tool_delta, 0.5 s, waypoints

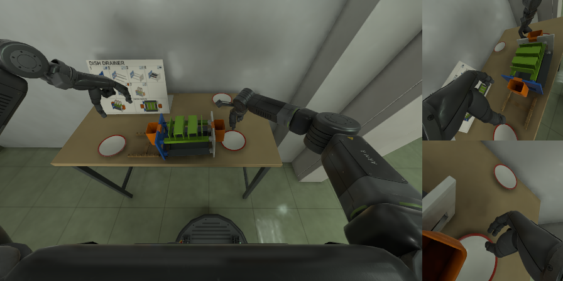R 120 577 521, 0 97 -26, 1 26 97, 19, tips 15 30 124, 24 64 125, 6 64 125, -10 40 66, -22 40 59. L -341 337 400, 0 100 0, -57 0 -82, 84, tips 15 3 125, 23 -96 126, 7 -96 125, -10 -40 66, -21 -39 60. Base. Head 0 52. Camera 629, 0 81 59, 100 0 0

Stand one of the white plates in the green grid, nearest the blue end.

R500505534500500500501t500500500i500500499m500499500r500500500l501500500 L500500500500500500501t500500500i500500500r500500499l501500500 B500500500 E500499
